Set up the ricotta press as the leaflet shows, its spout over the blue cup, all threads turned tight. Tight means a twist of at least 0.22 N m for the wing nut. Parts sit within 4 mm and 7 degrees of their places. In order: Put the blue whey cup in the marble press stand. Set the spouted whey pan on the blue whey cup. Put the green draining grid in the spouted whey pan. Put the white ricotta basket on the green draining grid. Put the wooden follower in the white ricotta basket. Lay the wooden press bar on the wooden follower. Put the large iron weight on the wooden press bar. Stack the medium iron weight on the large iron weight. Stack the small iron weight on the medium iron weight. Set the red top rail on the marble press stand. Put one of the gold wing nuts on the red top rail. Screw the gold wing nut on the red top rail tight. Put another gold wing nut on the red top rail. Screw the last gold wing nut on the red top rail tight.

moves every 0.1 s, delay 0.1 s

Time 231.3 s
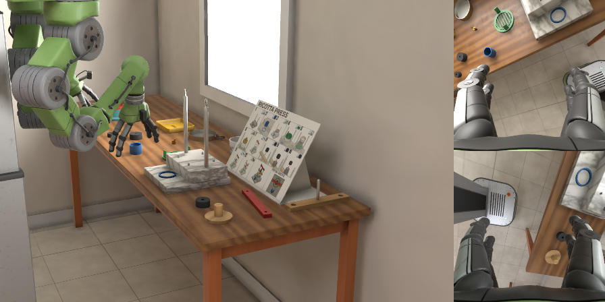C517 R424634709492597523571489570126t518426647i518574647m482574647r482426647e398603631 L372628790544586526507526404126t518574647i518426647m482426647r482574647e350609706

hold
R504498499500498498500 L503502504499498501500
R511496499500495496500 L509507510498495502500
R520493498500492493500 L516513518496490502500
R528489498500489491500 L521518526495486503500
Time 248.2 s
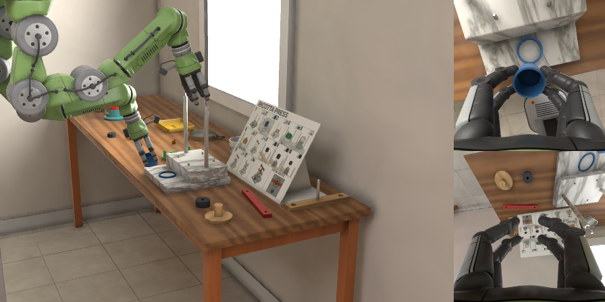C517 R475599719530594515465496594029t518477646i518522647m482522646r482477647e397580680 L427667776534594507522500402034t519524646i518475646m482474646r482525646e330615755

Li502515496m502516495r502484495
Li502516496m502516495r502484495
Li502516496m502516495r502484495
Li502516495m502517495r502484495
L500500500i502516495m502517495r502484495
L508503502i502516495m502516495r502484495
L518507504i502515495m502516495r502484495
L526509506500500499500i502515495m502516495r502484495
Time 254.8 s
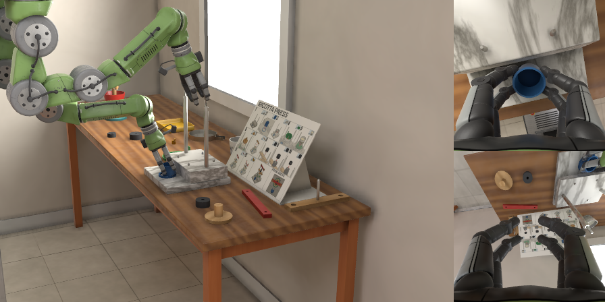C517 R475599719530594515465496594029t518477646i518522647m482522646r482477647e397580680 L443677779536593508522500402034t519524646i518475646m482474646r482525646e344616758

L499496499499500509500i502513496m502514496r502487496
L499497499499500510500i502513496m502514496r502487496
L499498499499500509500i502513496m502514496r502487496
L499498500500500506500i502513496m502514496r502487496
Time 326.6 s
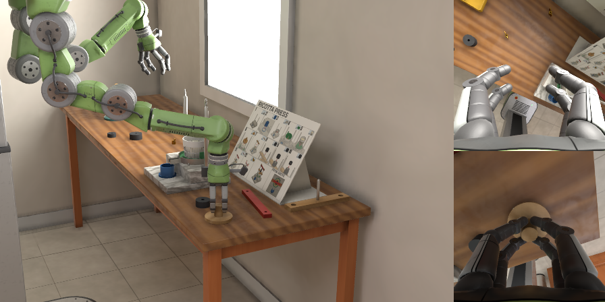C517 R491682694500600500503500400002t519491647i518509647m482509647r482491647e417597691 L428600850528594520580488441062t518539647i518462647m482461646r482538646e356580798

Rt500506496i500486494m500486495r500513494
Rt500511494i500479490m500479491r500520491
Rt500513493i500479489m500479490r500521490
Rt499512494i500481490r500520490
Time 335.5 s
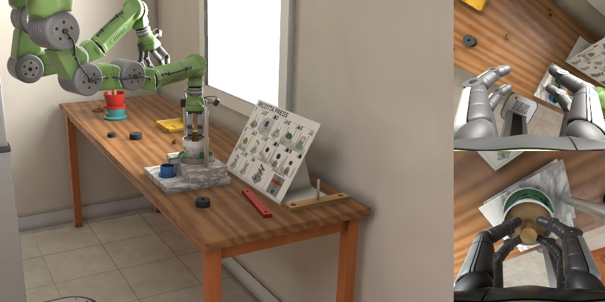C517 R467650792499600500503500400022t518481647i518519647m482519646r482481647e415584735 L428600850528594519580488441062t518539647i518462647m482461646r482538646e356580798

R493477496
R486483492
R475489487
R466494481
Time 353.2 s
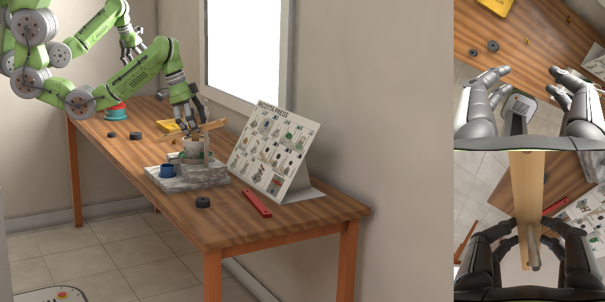C517 R471619704534594498529491595033t518475646i518525646m482525646r482475646e387601709 L405600872528594520581488442062t518539647i518462647m482461646r482538646e336580820

hold
hold
hold
hold
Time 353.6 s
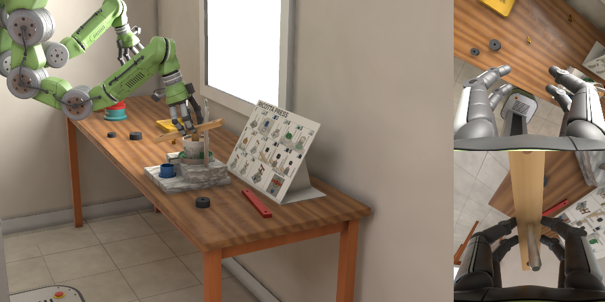C517 R470620704534594498529491595033t518475646i518525646m482525646r482475646e383601709 L404600872528594520581488442062t518539647i518462647m482461646r482538646e333580820

hold
hold
hold
hold
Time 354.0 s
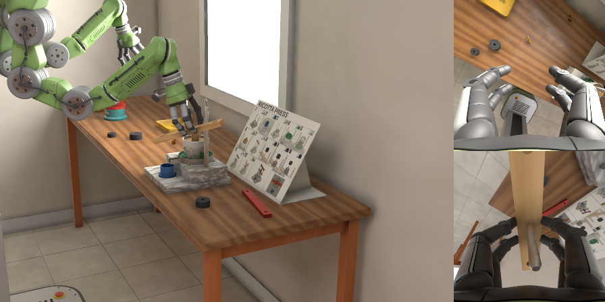C517 R470620703534594498529491595033t518475646i518525646m482525646r482475646e383601709 L404599872528594520581488442062t518539647i518462647m482461646r482538646e333580820

hold
hold
R498497510502503500500
R497494522504507501500
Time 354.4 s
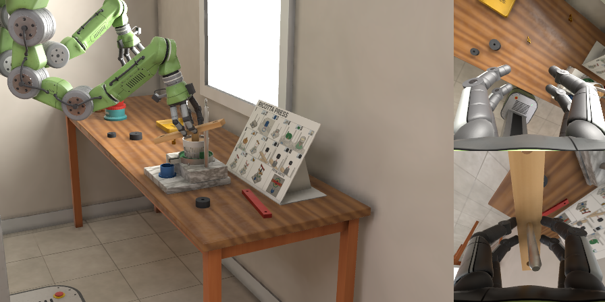C517 R470620704534594498530491595033t518475646i518525646m482525646r482475646e383601709 L404600872528594520581488442062t518539647i518462647m482461646r482538646e333580820

R496491535506511501500
R496490545508514502500
R496489552509515502500
R496488553509514502500
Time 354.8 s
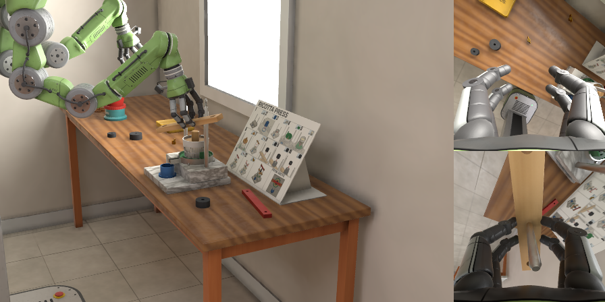C517 R469617720532595501546483587033t518475646i518525646m482525646r482475646e385600713 L404600872528594520581488442062t518539647i518462647m482461646r482538646e333580820

R494487553508513503500t501527489m500462481e506489518 Le501501501
R492486553507513504500
R491485553506513505500
R490485553505513507500
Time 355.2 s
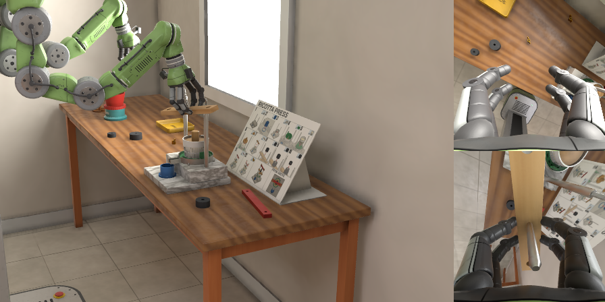C517 R467612742528596505563478575033t519475646i518525646m482525646r482475646e387596721 L404600872528594520581488442062t518539647i518462647m482461646r482538646e333580820

R489484553504512508500
R489484553503513508500
R489485552502513509500
R489485551501513509500
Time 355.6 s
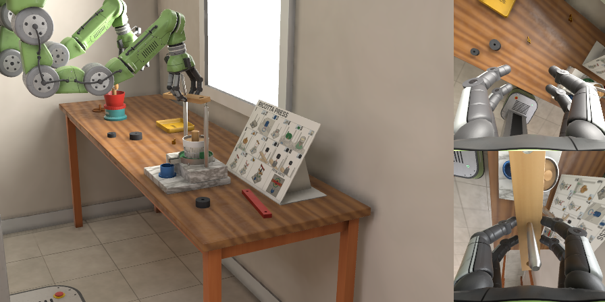C517 R463606765518598505578483560033t519475646i518525646m482525646r482475646e392587731 L404600872528594520581488442062t518539647i518462647m482461646r482538646e333581820

R492488546501511508500
R496492538501509506500
R500498525501506504500
R503501514
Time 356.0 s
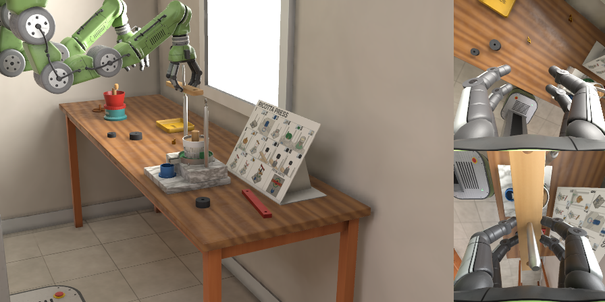C517 R460602783508600503588492547033t519475646i518525646m482525646r482475646e397574741 L404600872528594520581488442062t518539647i518462647m482461646r482538646e333581820

R504503505501501500500
R502501501
R500500499
hold
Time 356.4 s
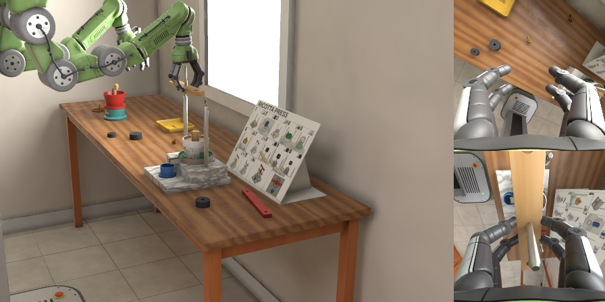C517 R461604786507600503589493545033t519475646i518525646m482525646r482475646e399574744 L404600872528594520581488442062t518539647i518462647m482461646r482538646e333581820

hold
hold
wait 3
R499499498
hold
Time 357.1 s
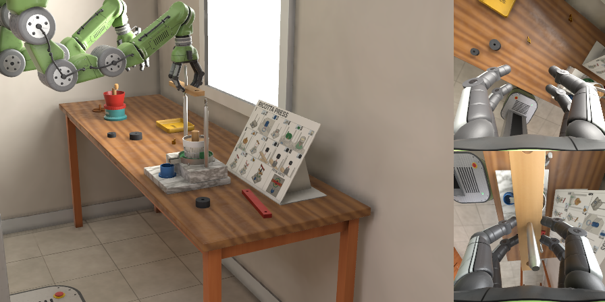C517 R462604786507600503589492546033t519475646i518525646m482525646r482475646e399574744 L404600872528594520581488442062t518539647i518462647m482461646r482538646e333580820

hold
hold
R506499502
R514501506e514494507
R517502507501500501500e515491507
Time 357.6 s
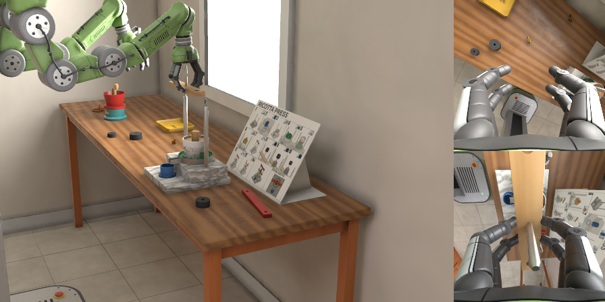C517 R462604786507600503589492546033t519475646i518525646m482525646r482475646e400574745 L404600872528594520581488442062t518539647i518462647m482461646r482538646e333580820

R515504507e513492506
R509509504e507499503
R504515501e502506501
R500518498
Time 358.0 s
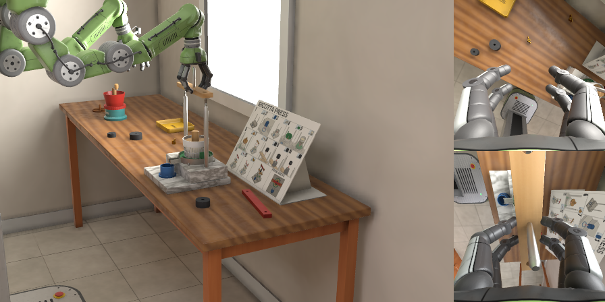C517 R469606789505600503589494546033t519475646i518525646m482525646r482475646e405571747 L404600872528594520581488442062t518539647i518462647m482461646r482538646e333580820

R499516498
R498514498500501500500
R498512499
R499512499
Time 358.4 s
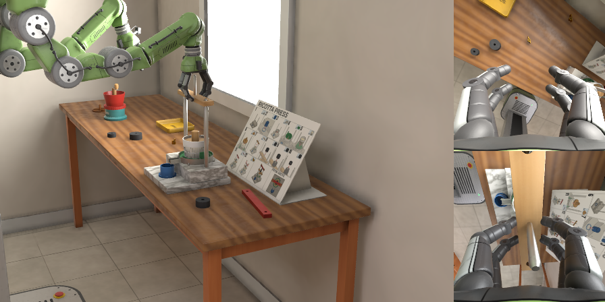C517 R469614789506600504589493545033t519475646i518525646m482525646r482475646e404576746 L404600872528594520581488442062t518539647i518462647m482461646r482538646e333581820

R499514499
R499522499
R499530499
R499537499
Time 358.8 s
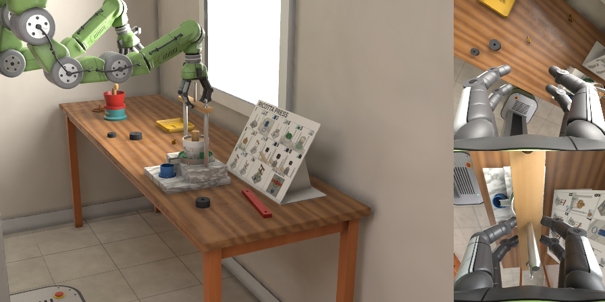C517 R469621789505600503589494545033t519475646i518525646m482525646r482475646e404581746 L404600872528594520581488442062t518539647i518462647m482461646r482538646e333581820

R499538499
R499533499
R499524499
R499515499
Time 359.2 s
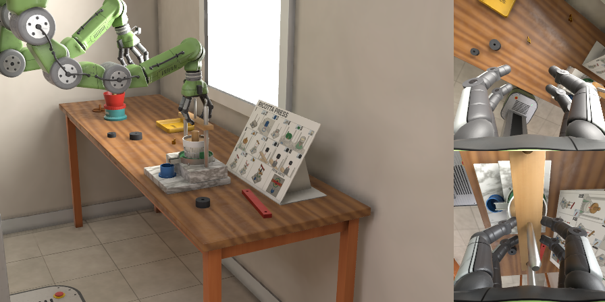C517 R469636789505600503589494545033t519475646i518525646m482525646r482475646e402589745 L404600872528594520581488442062t518539647i518462647m482461646r482538646e333581820

R498509499
R498507499
R499506499
hold
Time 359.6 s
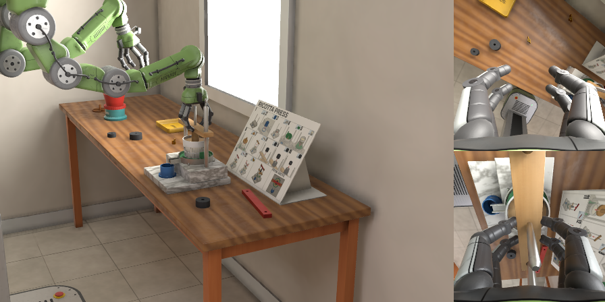C517 R469642789505600503589494545033t519475646i518525646m482525646r482475646e402592745 L404600872528594520581488442062t518539647i518462647m482461646r482538646e333581820

hold
R499499499
Rt499527489i501461481m501462481r501537482
Rt499520492i501469487m501470487r501529488
Rt500507498i500489497m500489497r500511497
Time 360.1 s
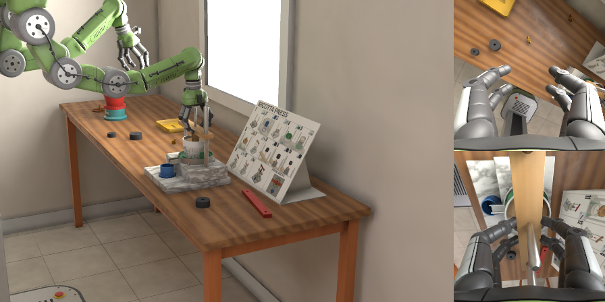C517 R469643789506600503589493545033t518475646i518525646m482525646r482475646e402592745 L404600872528594520581488442062t518539647i518462647m482461646r482538646e333581820

Rt501500500i500501500m500500501r500499500
Rt501499500i500501500m500501500r500499500
Rt500499500i500501500m500501500r500499500
R499500499t500498500i500501500m500502500r500499500
Rt500495500i500506500m500505500r500495500
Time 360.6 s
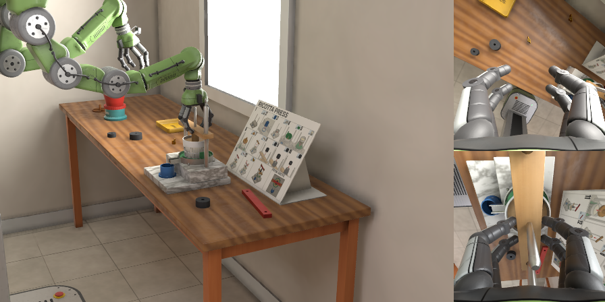C517 R469643789506600503589493545039t519473646i518527646m482527646r482473646e402592745 L404600872528594520581488442062t518539647i518462647m482461646r482538646e333581820

Rt500493500i500508500m500507500r500493500
Rt500495500i500506500m500505500r500495500
Rt500498500
hold
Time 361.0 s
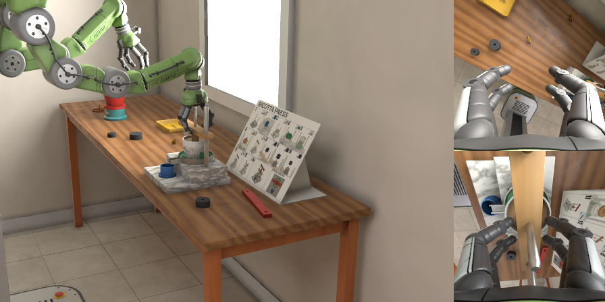C517 R469643789506600503589493545051t519466646i518534646m482533646r482467646e402592745 L404600872528594520581488442062t518539647i518462647m482461646r482538646e333581820

hold
R499488499 L497508505
R499476499 L495518511501500501500
R499468499 L492530518502500501500
R499466499 L491537523502500501500
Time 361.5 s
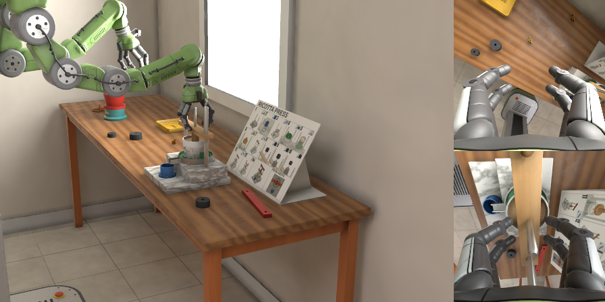C517 R469638789506600504589493545052t519466646i518534646m482533646r482467646e402590745 L403603875527594520581489442062t518539647i518462647m482461646r482538646e333583821

R499464499 L490543527502500501500
R497465499 L490543528503500501500
R492471496 L489544528503499501500
R485479492 L489544528503499501500
